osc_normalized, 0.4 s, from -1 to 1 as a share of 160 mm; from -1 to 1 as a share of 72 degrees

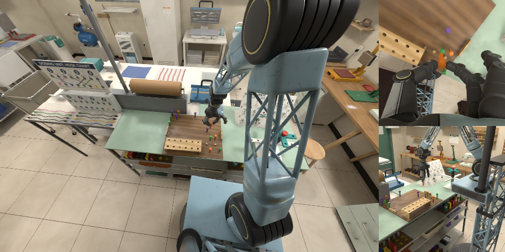R 576 151 1133, 2 -2 -100, 53 -85 2, 15, tips 0 -20 175, 30 94 176, 0 18 177, -30 94 176. Base. Camera 12 216 1847, 58 10 -81, 16 -99 0

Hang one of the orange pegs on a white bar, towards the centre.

[0.161, -0.669, 0.084, -0.004, -0.002, -0.104, 1.00, 0.000, 0.000, 0.000, 0.000, 0.000, 0.000, 0.000, 0.000, 0.000, 0.000, 0.000, 0.000, 0.000, 0.000, 0.000]
